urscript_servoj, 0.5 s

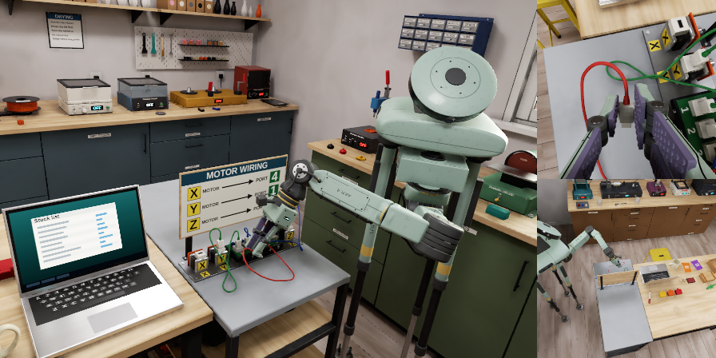R joints -5 105 75 111 97 83 -60, 571 -441 109, 33 -38 -86, -75 -66 1, 17. Torso joints 618. Base. Camera 1481 -171 704, -89 -25 -38, -30 95 9
servoj([-0.0928, 1.8295, 1.3066, 1.9359, 1.6899, 1.4456, -1.0547])
rq_move(219)
set_torso([0.618])
set_base([0.000, 0.000, 0.0000])

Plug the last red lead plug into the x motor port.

servoj([-0.2651, 1.6968, 1.2305, 2.0604, 1.7441, 1.2291, -0.7054])
rq_move(255)
